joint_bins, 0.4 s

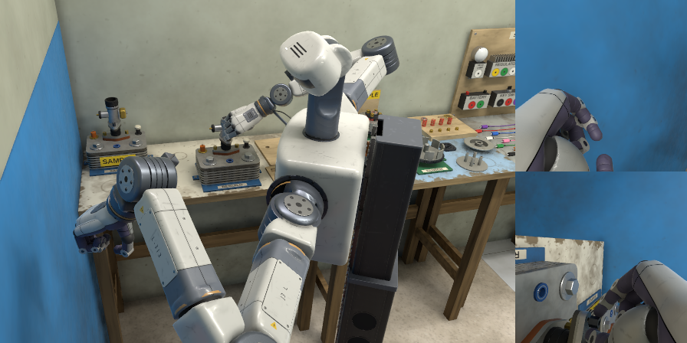R joints 49 124 -69 137 123 -10 -90, 384 -409 163, 64 -28 -71, 41 91 0, 5, tips 14 33 124, 16 63 125, 7 45 66, -10 42 59, -22 40 53. L joints 106 94 -69 134 93 -87 36, 375 353 293, 0 0 -100, -100 9 0, 7, tips 18 -31 107, 18 -63 108, 6 -43 74, -10 -40 66, -21 -39 60. Torso joints 651. Base. Camera -33 934 879, 20 -83 -52, -97 -25 3

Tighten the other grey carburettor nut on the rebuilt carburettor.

136 137 130 134 132 120 130 16 128 127 128 127 127 128 127 127 134 128 128 131 128 128 132 128 128 128 128 128 128 128 19 128 128 128 128 128 128 128 128 128 128 128 128 128 128 128 128 128 128 128
